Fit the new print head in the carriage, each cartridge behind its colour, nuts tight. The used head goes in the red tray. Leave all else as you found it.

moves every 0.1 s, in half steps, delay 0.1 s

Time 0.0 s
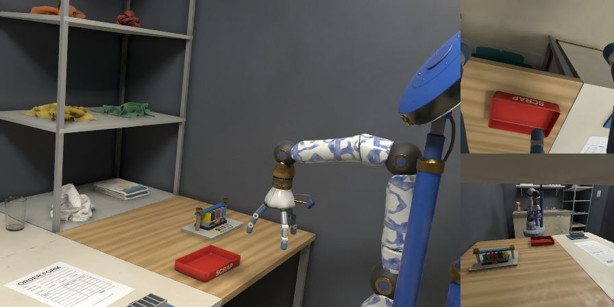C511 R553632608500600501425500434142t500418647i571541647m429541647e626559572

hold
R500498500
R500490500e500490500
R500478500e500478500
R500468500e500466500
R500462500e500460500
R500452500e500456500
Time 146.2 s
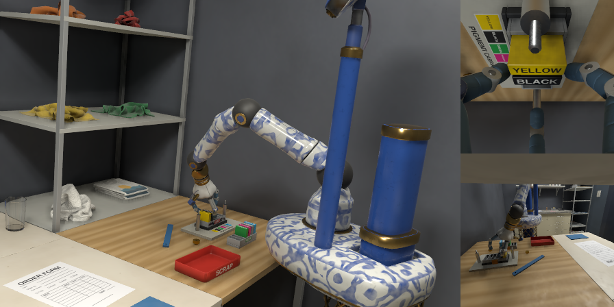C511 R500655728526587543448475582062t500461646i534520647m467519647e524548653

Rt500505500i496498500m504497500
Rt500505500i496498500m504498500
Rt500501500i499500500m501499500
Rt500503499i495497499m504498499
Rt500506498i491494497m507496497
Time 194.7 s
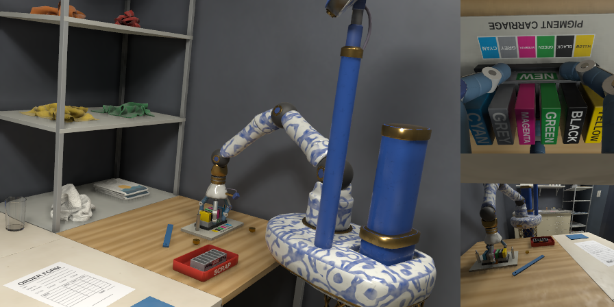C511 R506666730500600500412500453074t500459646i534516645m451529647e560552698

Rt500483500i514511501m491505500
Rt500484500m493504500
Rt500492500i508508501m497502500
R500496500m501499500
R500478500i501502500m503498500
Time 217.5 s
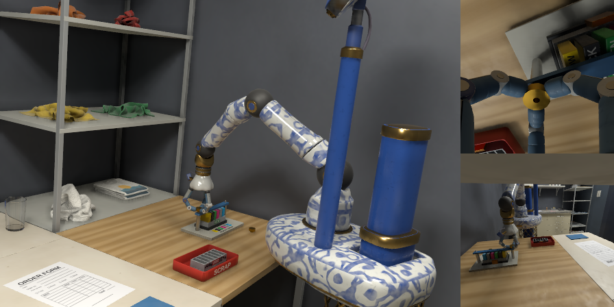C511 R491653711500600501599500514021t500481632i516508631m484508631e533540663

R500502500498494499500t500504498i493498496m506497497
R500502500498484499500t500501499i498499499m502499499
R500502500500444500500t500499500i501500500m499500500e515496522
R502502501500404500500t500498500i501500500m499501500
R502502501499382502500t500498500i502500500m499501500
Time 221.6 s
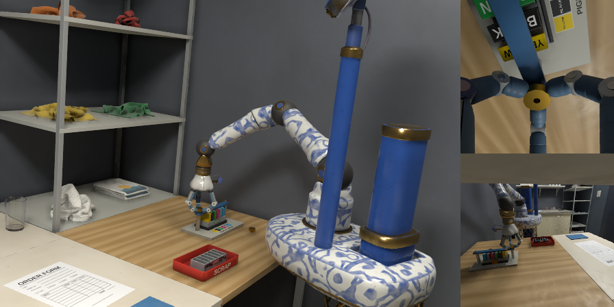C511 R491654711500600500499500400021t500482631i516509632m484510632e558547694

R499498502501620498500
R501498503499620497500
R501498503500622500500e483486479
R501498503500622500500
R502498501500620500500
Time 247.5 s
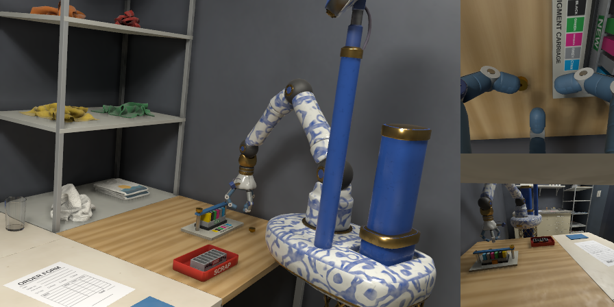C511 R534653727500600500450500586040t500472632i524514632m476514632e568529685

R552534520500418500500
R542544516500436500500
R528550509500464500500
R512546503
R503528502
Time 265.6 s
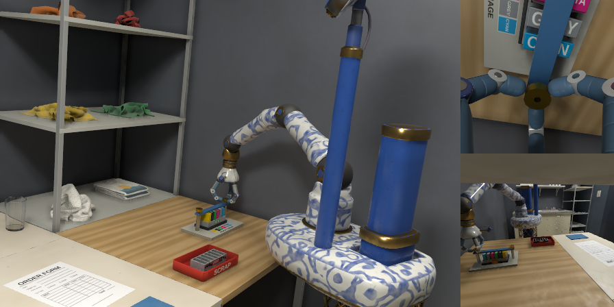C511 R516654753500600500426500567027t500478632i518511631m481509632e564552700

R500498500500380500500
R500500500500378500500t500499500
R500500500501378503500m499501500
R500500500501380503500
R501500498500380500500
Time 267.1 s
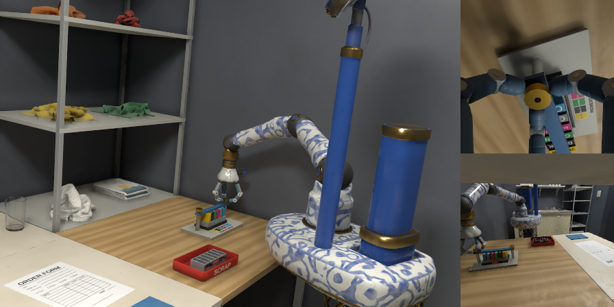C511 R516654753500600500519500402029t500478633i519511632m480511632e576561708

R500500500500502500500t500505500m504498500
R500500500500506500500t500504500i501500500m504498500
R500500500500516500500t500500499i498499499m502499499
R500500500500552500500t500502497i494497496m505497496
R500500500500594500500t500504496i492496495m506496495
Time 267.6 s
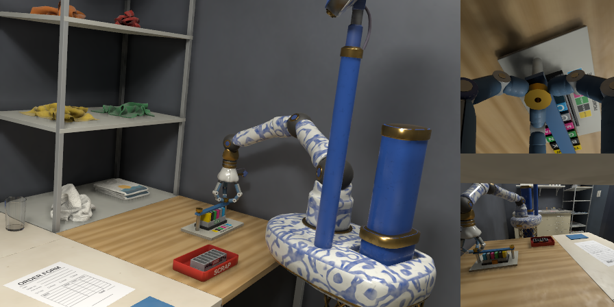C511 R516654753500600500510500400023t500481633i518510633m484510633e576561707

R500498500500616500500
R500498500498620499500i492496496m506495496
R500498500498620499500t500505497i491496495
R500498500499620497500m507494495
R500498500501620498500e483488489
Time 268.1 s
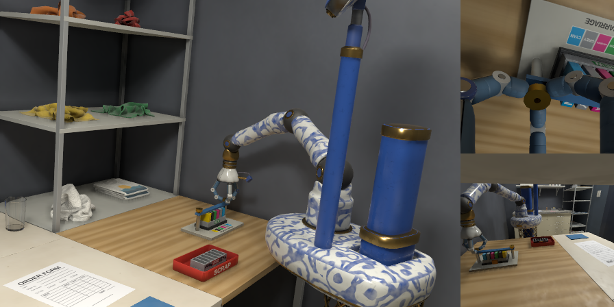C511 R516654753500600500414500450021t500482632i516509632m484510632e570556704

R500498500500620500500
R500498500500620500500
R502498501498622499500
R502498501498622499500
R500498500500620500500
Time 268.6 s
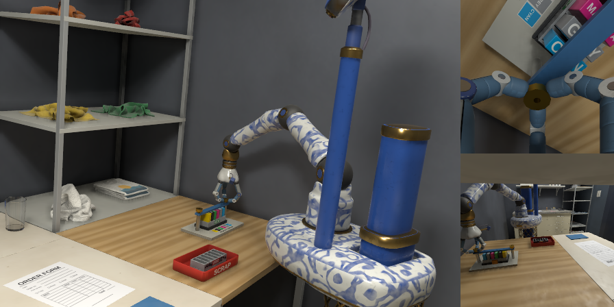C511 R516654753500600500410500544021t500482632i516509632m484509631e567553701

R500498500501620498500
R500498500498620499500
R500498500498620499500
R501498498500620500500e482492488
R501498498501620498500
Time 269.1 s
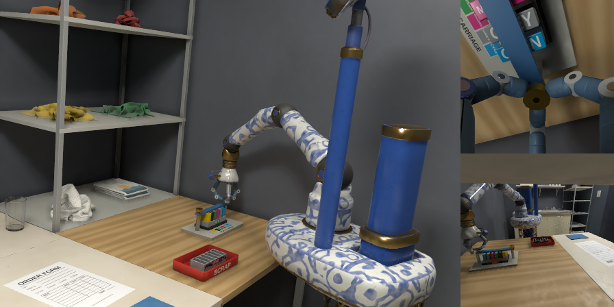C511 R516654753500600499497501600021t500481632i516509632m484509631e560552697

R500498500501620498500
R500498500500620500500
R500498500500620500500i493495495m506494496
R500498500498620499500
R500498500499620497500
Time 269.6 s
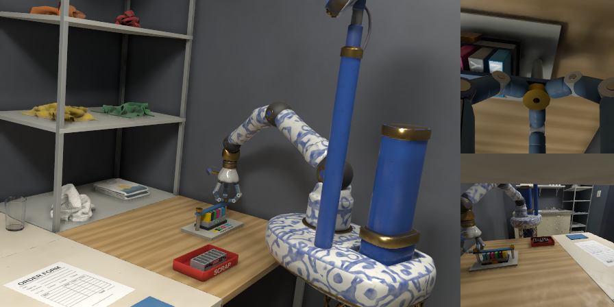C511 R516654753500600500587500550021t500481632i516509632m484509632e554550694

R500498500501620498500
R500498500501612498500
R500498500500572500500
R499498502500528500500
hold
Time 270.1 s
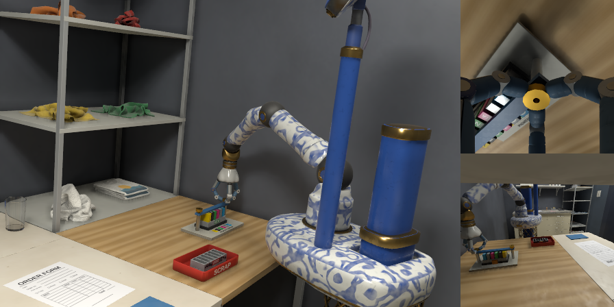C511 R516654753500600500594500466021t500481632i516509632m484509632e548551690

hold
R500498500500496500500t500504498i495496497m505495496
R500498500500484500500t500501499i498499499m502498499
R500500500500446500500t500499500i501500500m499500500e517498511
R500500500500404500500t500499500i501500500m499501500
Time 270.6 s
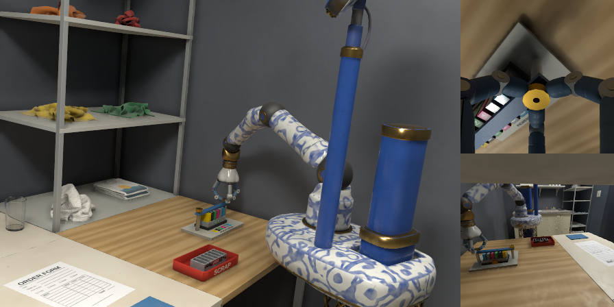C511 R516654753500600500598500481023t500480632i516510632m483509632e549551690

R500500500500384500500t500498500i502500500m499501500
R500500500500380500500m499501500
R502498501501380503500m499501500
R500498500499378502500
R500500500500378500500i501501500
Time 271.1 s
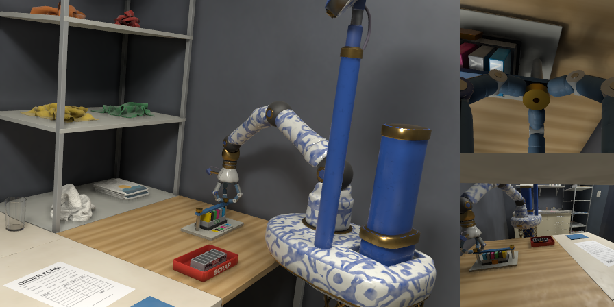C511 R516654753500600500572500570026t500479632i518510632m481510632e554551694

R500500500500380500500
R501500498499380502500
R501500498499380502500t500499500m500501500
R500500500499380502500e528508519
R500500500502380501500
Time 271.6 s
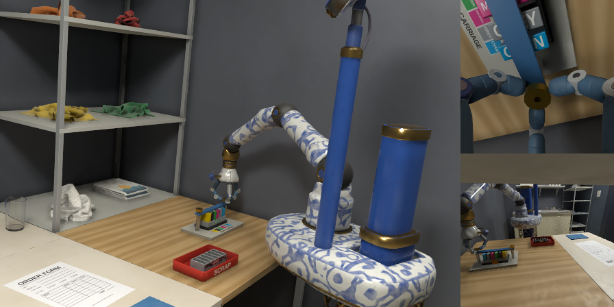C511 R516654753500600500471500596028t500478632i519511632m481511632e560551698

R500500500502380501500i501500500
R498498499500380500500
R500498500499380502500
R500500500499380502500
R500500500500380500500e525516516
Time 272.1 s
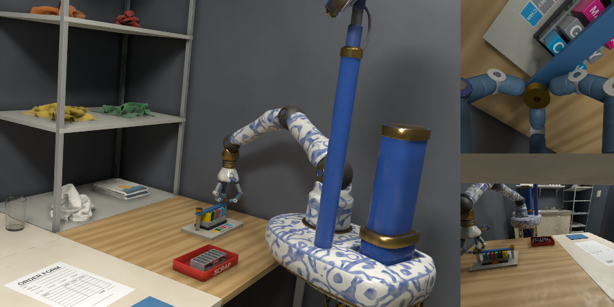C511 R516654753500600500400500508029t500477632i520511632m481511632e568554702

R500500500502380501500
R500500500502380501500
R501500498500380500500
R500498500500380500500
R500500500499380502500
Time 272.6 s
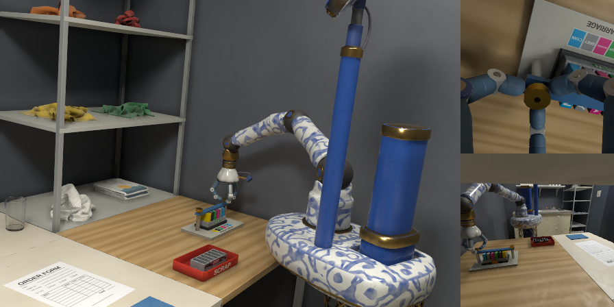C511 R516654753500600500446500416029t500477632i520511632m481511632e573558706

R500500500499380502500
R500500500502386501500
R500500500502428501500
R500500500500472500500
hold
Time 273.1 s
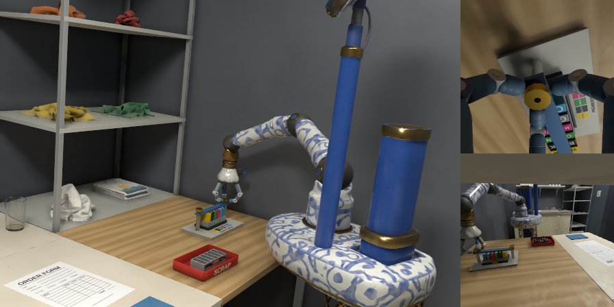C511 R516654753500600500519500402029t500477632i520511632m481511632e576560707

hold
Rt500503500i498499500m502498500
R501498498500504500500t500505500i496498500m504497500
R500498500500506500500
R500500500500514500500t500499500i496498500m502499500
R500500500500552500500t500499500i499500500e498498499
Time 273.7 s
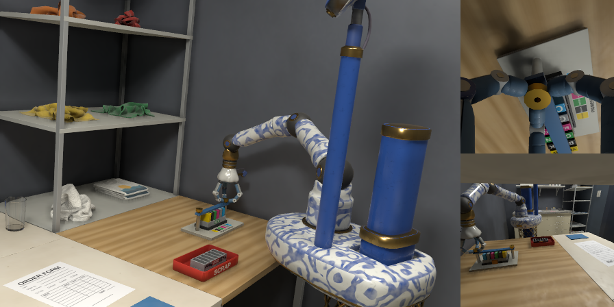C511 R516654753500600500516500401023t500481633i517510633m483510633e575560707

R500500500500594500500t500502498i496498497m505497497
R500500500500616500500t500506497i493496495m508495495
R500500500500620500500t500507497i491495494m510494494
R500498500498620499500i491496495
R500498500498620499500i491497495
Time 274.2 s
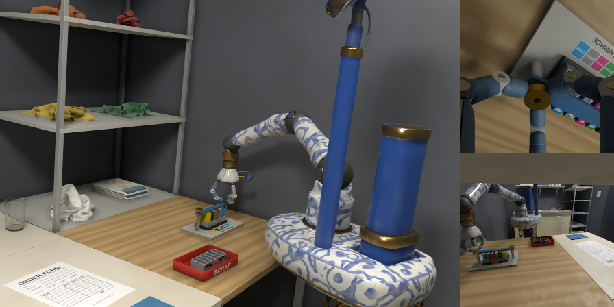C511 R516654753499600500434500424021t500482632i517508632m485510632e572557705

R500498500499622497500m508494494
R500498500499622497500e482490488
R500498500500620500500
R500498500500620500500
R500498500498620499500
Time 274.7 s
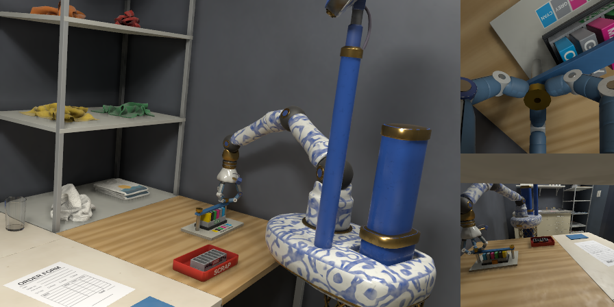C511 R516654753500600500403500523021t500482632i517508632m485510632e567553702

R500500500498620499500
R500500500500620500500
R500498500501620498500t500505497i490498495
R500498500499620497500
R502500501500620500500e482496488
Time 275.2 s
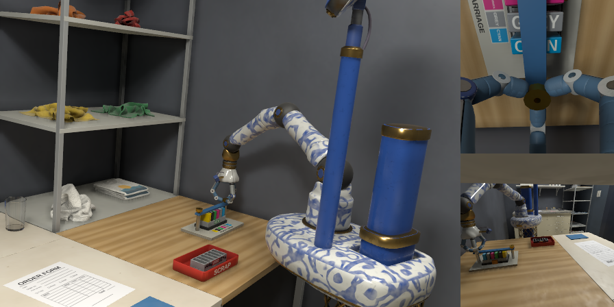C511 R516654753500600500475500597020t500482632i517508632m485510632e560551697

R502500501500620500500
R502498501500620500500
R502498501499620497500
R500498500501620498500
R500500500500620500500
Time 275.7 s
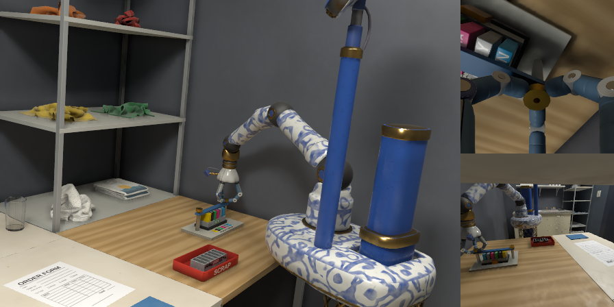C511 R516654753500600500574500567020t500482632i516508632m484509632e554551693

R502500501500620500500
R502500501498620499500
R500498500499612497500
R500498500501572498500
R500500500500528500500
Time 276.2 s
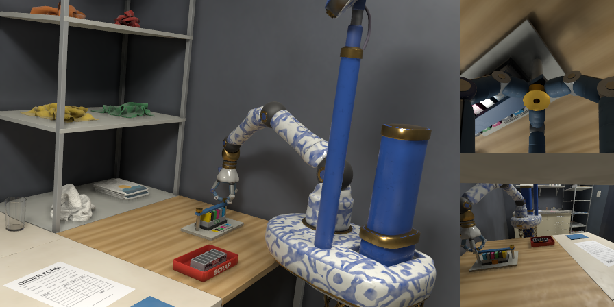C511 R516654753500600500596500471020t500482632i516508632m484509632e548552690

R500498500500506500500t500504498i493499497m508496496
Rt500503498i495500498m506497497e507496504
hold
Ri494499497m507496496
Rt500502499i495499498m505497497
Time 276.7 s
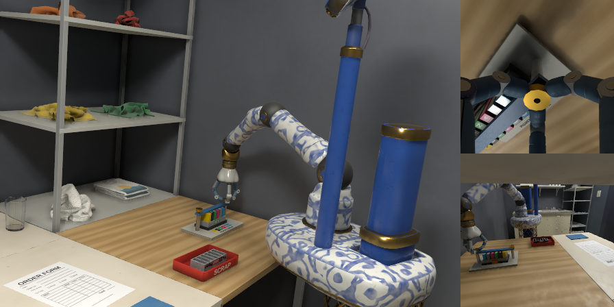C511 R516654753500600500594500466021t500482632i516509632m484510633e549551690

R501500498500496500500t500501499i498500499m502499499
R501500498500486500500t500499500i501500500m499500500
R501500498500446500500t500499500i501501500m499501500
R500500500500406500500t500498500i502501500m498501500
R500500500499384502500t500498500i502501500m498502500
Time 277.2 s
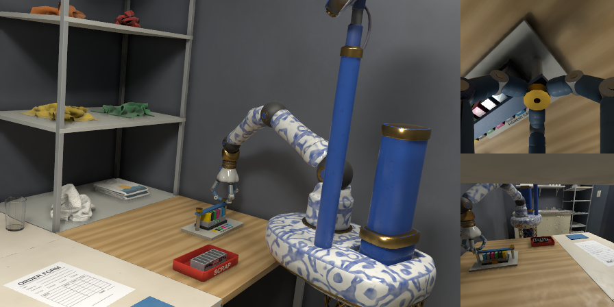C511 R516654753500600500600500491024t500480632i517510633m482510633e549551691

R502498501499380502500
R502498501501380503500
R500500500502378501500i501501500
R500500500500378500500
R498500499500380500500
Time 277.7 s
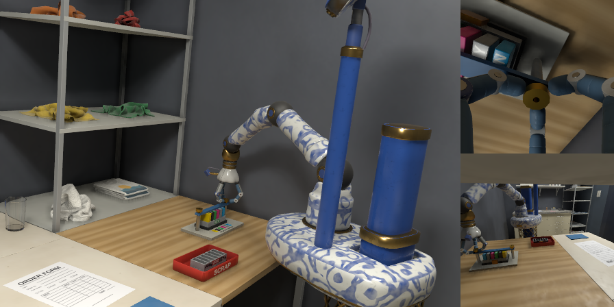C511 R516654753500600500554500584029t500478632i519511633m480512633e556550695

R500498500499380502500
R501498498499380502500m500499499
R500500500499380502500e531508518
R500500500500380500500
R500500500502380501500
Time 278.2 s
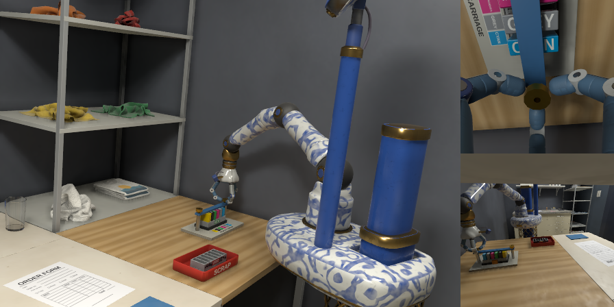C511 R516654753500600500451500587029t500478632i520511633m481511632e562552699

R500500500499378502500
R500500500500378500500
R500500500500380500500
R499500497500380500500
R502498501499380502500
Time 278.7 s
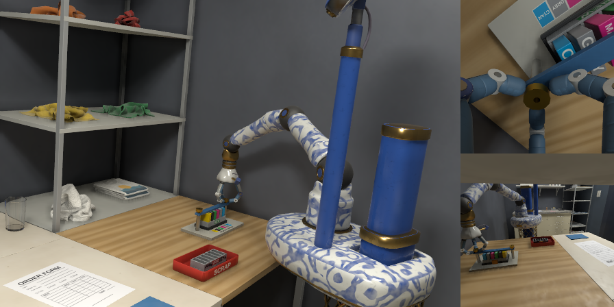C511 R516654753500600500401500486029t500478632i520511633m481511632e569555703

R500498500501380503500e528516516
R500500500501380503500
R500500500502380501500
R500500500500380500500
R500500500500378500500
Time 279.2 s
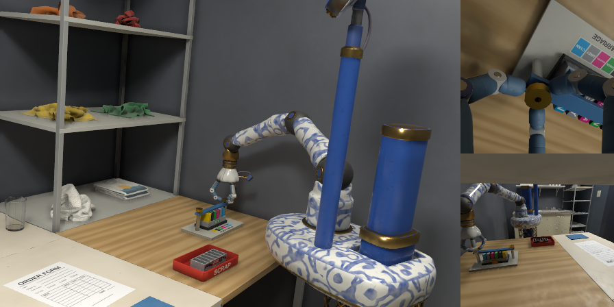C511 R516654753500600500457500410029t500478632i520511633m481511632e574558706

R500500500502378501500
R501500498502380501500
R500498500502388501500
R500498500500428500500
R500500500500472500500
